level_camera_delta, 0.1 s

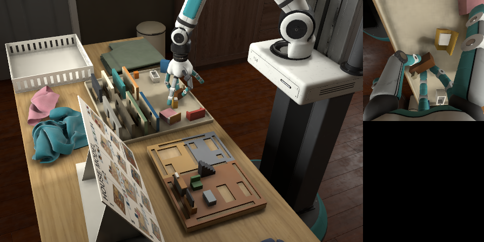R 20 828 1317, 0 100 0, -79 0 61, 29, tips 0 -23 146, 110 -36 132, 13 18 146, -13 18 147, -110 -36 132. Base. Camera 867, 2 60 80, 100 -3 0

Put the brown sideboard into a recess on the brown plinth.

R500500500500500500496t500503500i501500499m499498500r501498500l499500499 B500500500
